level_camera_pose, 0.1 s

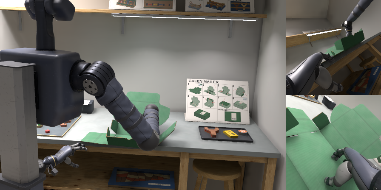R 22 637 1605, 0 100 1, -19 -1 98, 66, tips 16 4 124, 24 86 125, 6 85 125, -10 41 64, -21 39 58. L -305 713 1518, 65 49 58, -37 87 -33, 83, tips 15 2 125, 24 -95 125, 7 -96 126, -10 -40 66, -21 -39 59. Base. Camera 1504, 1 23 97, 100 -3 0
R506659651500600501481499598066t500500500i500500500m500500500r500500500l500500500 L424678630565549558463587467083t500500500i500500500m500500500r500500500l500500500 B500500500

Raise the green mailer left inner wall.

R506664650499600500480500598063t499503501i500500501m500501501r500499499 L424679630564550558463587467083
